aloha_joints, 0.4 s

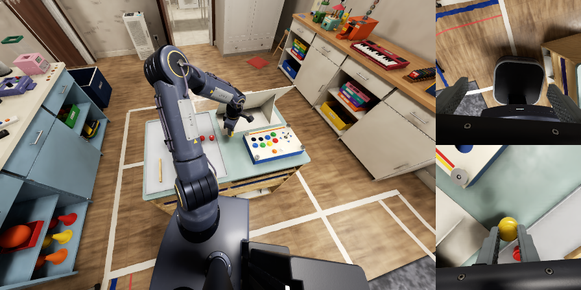R joints 54 27 -67 106 44 51 59, -32 -581 125, 0 0 -100, 32 95 0, 23. L joints -23 17 2 86 -19 86 28, 425 131 376, 0 0 -100, 0 -100 0, 110. Torso joints 474. Base. Head -83 57. Camera -20 -71 755, 7 -55 -83, -99 -12 0
[-0.403, 0.290, 0.033, 1.508, -0.325, 1.501, 0.483, 1.00, 0.943, 0.468, -1.162, 1.849, 0.769, 0.888, 1.031, 0.21, 0.474, 0.000, 0.000, 0.000, -1.451, 0.986]

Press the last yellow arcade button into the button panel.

[-0.403, 0.290, 0.033, 1.508, -0.326, 1.501, 0.484, 1.00, 1.318, 0.544, -1.064, 1.676, 0.833, 1.030, 0.820, 0.00, 0.474, 0.000, 0.000, 0.000, -1.449, 0.986]
